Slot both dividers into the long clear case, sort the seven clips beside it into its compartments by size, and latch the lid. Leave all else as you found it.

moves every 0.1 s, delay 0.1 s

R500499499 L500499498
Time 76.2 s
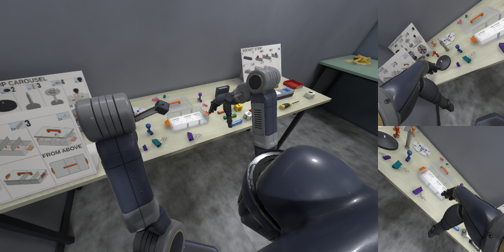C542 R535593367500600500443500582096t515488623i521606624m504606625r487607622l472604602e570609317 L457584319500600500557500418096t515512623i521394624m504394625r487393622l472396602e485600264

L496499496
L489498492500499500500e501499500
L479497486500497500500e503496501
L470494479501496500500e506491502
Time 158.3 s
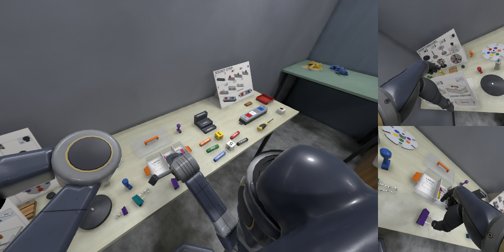C542 R484647328501600501456500590039t515510624i515584625m506543574r490540566l478539559e542634254 L379572268500600500581500442096t515512623i521394624m504394625r487393622l472396602e458552285

R500519492499501502500
R500511499
hold
R501500499
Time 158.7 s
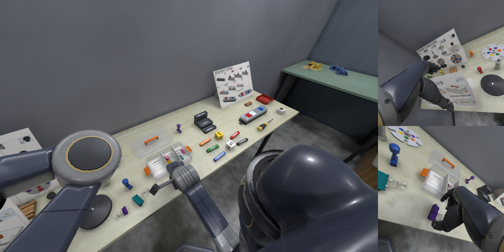C542 R484653326500600500457500590039t515510624i515584625m506543574r490540566l478539559e541632247 L379572268500600500581500442096t515512623i521394624m504394625r487393622l472396602e458552285

hold
R501501499
R500508499500501500500
R500515499
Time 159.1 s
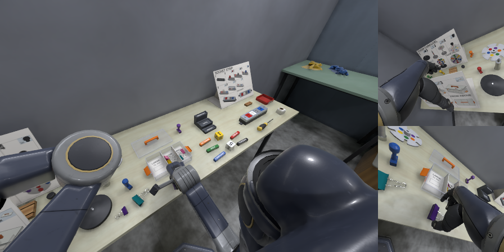C542 R484654326500600500458500591039t515510624i515584625m506543574r490540566l478539559e541631246 L379572268500600500581500442096t515512623i521394624m504394625r487393622l472396602e458552285

R500518499500501500500
R501517499500501500500t500505500i499495500
R501511499500501500500t500506500
Ri500495500
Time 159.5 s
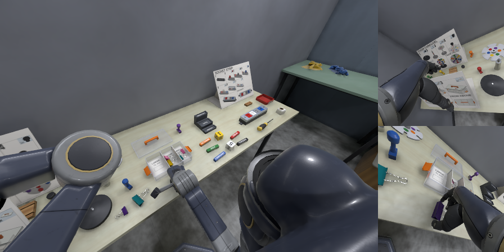C542 R484661326500600500459500591034t515513624i515581625m506543574r490540566l478539559e541630242 L379572268500600500581500442096t515512623i521394624m504394625r487393622l472396602e458552285

R500501500t500504500i500495500
Rt500503500i500495500
R501500499t500503500i500495500
Ri501497500
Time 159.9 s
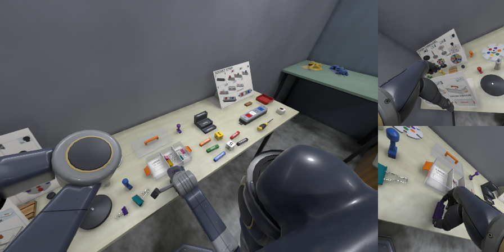C542 R484662326500600500459500591030t515515624i515577625m506543574r490540566l478539559e541630242 L379572268500600500581500442096t515512623i521394624m504394625r487393622l472396602e458552285

Rt501507499i501493499m500500498r500500498l501500499
Rt501511498i501489498m500500497r500500497l501500497
Rm500500497
Rt501512499i501488499m500500497r500500497
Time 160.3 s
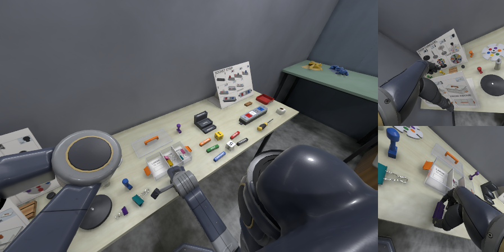C542 R484662326500600500459500591028t515517624i515576625m506544571r490540564l479539557e541630242 L379572268500600500581500442096t515512623i521394624m504394625r487393622l472396602e458552285

Rm500500497r500500497l501500498
R501500500m500500497l501501498
Rm500500497r500500497l500500498
Rm500500497l500500498
Ri501489498m500500497r500500497l500500498
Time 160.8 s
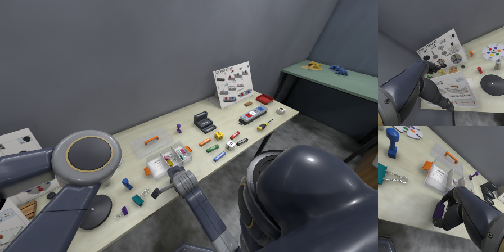C542 R484662327500600500459500591028t515517625i515575626m506544567r490540560l479540554e541630242 L379572268500600500581500442096t515512623i521394624m504394625r487393622l472396602e458552285

hold
Rt500506499i501494499r500500499
R501500499t500501500i500500501m500500502r500500501l500500501
Rt500499500i500502500m500500502
Rt500497500i500503500
Rt500496500i500503500
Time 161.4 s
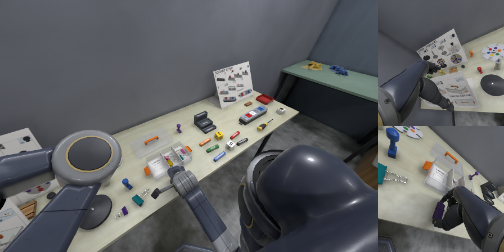C542 R485662326500600500459500591031t515515625i515578626m506544567r491540559l479540554e541630242 L379572268500600500581500442096t515512623i521394624m504394625r487393622l472396602e458552285

Rt500493500i500507500m500500502r500500502l500500502
Rt500496500i500507500m500500504l500500503
Ri500507500m500500505l500500503
Ri500502500m500500505r500500502l500500503
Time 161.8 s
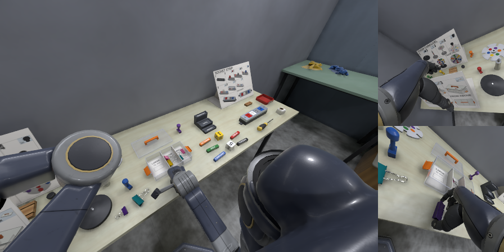C542 R485662326500600500459500591039t515510625i515585626m506543570r491540561l478540556e541630242 L379572268500600500581500442096t515512623i521394624m504394625r487393622l472396602e458552285

Ri500499500
R500495499m500500502r500500502
R500487499r500500502l500500501
R500481500
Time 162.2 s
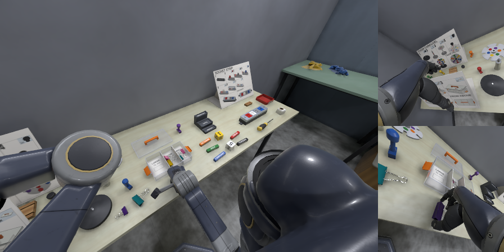C542 R484659326500600500459500591039t515510625i515584626m506543574r491540564l478540558e541630243 L379572268500600500581500442096t515512623i521394624m504394625r487393622l472396602e458552285

R500480500r500500502
R501485499l501499501
R501493499
hold
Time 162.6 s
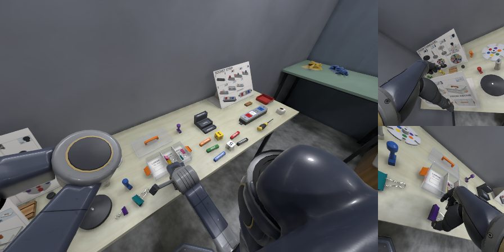C542 R484653326500600500459500591039t515510625i515584626m506543574r491540565l479539559e541631246 L379572268500600500581500442096t515512623i521394624m504394625r487393622l472396602e458552285

hold
R501508499500499500500
R501516499500498500500
R501519498500498500500
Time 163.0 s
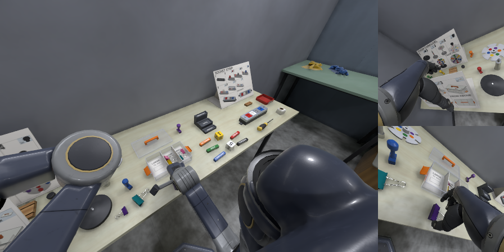C542 R485657326500600500458500591039t515510625i515584626m506543574r491540565l479539560e541631244 L379572268500600500581500442096t515512623i521394624m504394625r487393622l472396602e458552285

R501517499t500503500i500497500
R501511499500499500500t500504500i500496500
Rt500504500
R500501499t500504500i500496500
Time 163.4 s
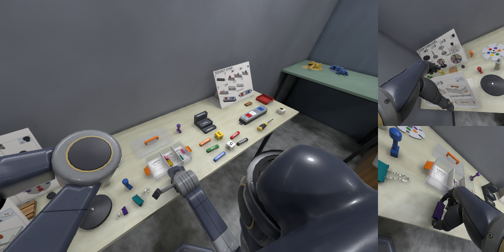C542 R485662326500600500456500590034t515513625i515581626m506543574r491540565l479539560e541630242 L379572268500600500581500442096t515512623i521394624m504394625r487393622l472396602e458552285

Rt500503500i500495500
R501501499t500503500
R501501499500500500500t500504500i500495500
Rt500504500i500495500
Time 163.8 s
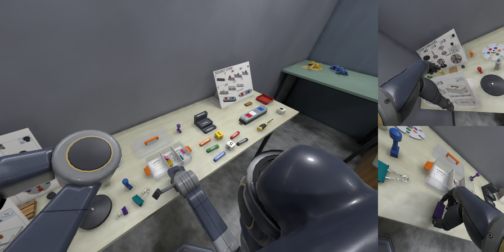C542 R485662326500600500456500590030t515516625i515579626m506543574r491540565l479539560e541630242 L379572268500600500581500442096t515512623i521394624m504394625r487393622l472396602e458552285

Rt500499500i500498500
R501500499t500503499i501495499
R501494499t500508499i501490499m500500497r499501498l500500498
R501485499t501512498i502488498r500500497
R500477499i501489498m500500497l501500497
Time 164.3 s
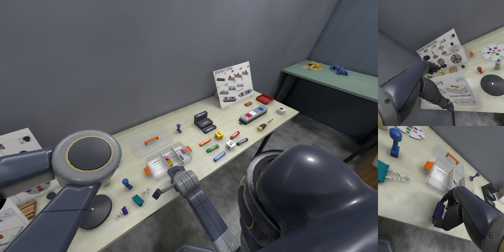C542 R485660326500600500456500590028t515517624i515576625m506543572r490540564l479539559e541630243 L379572268500600500581500442096t515512623i521394624m504394625r487393622l472396602e458552285

R499474499t501513498i501488498m500500497r500500497
R497473502500499500500m500500497r500500497l501501497
R492473505500498500500m500500497
R480474512500497500500m500500497r500500497l500500498
